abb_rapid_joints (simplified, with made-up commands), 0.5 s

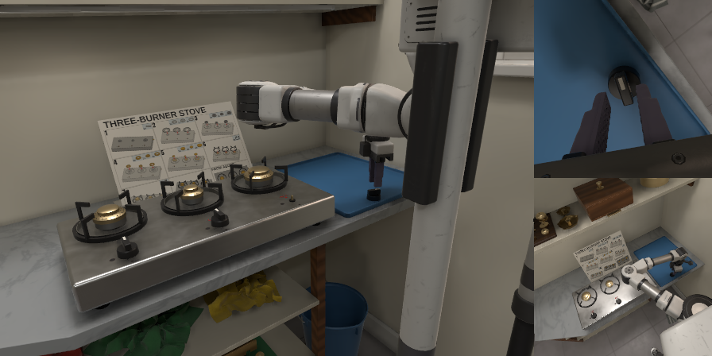R joints -31 90 97 126 95 84 18, 570 -205 881, 1 0 -100, -92 39 -1, 27. Torso joints 668. Base. Camera -146 518 1269, 83 -44 -35, -48 -87 -6
MoveAbsJ [-30.8,90.2,97.4,126.0,94.5,83.9,17.6], v10, fine, tool0;
g_MoveTo 27.0;
Set_torso [667.9];
Set_base [0.0,0.0,0.0];

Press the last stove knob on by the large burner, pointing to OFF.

MoveAbsJ [-31.4,87.7,100.2,125.7,98.1,83.0,15.1], v50, fine, tool0;
Set_base [-0.1,-0.1,0.0];
